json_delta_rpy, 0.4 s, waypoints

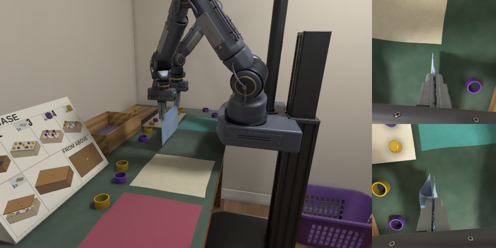R 405 -104 164, -1 0 -100, -100 1 1, 2. L 407 116 164, 0 1 -100, 100 -1 0, 2. Base. Camera 71 1062 464, 22 -92 -32, -97 -24 2

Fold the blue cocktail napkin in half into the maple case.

{"right": {"position": {"x": 0.1, "y": 0.0, "z": 0.0}, "rotation": {"roll": 0.2, "pitch": -0.6, "yaw": -0.1}, "grip": 0.00}, "left": {"position": {"x": 0.2, "y": 0.1, "z": -0.1}, "rotation": {"roll": -0.3, "pitch": 0.0, "yaw": 0.1}, "grip": 0.00}, "base": {"forward": 99.1, "left": 21.2, "turn_left": 0.0}}
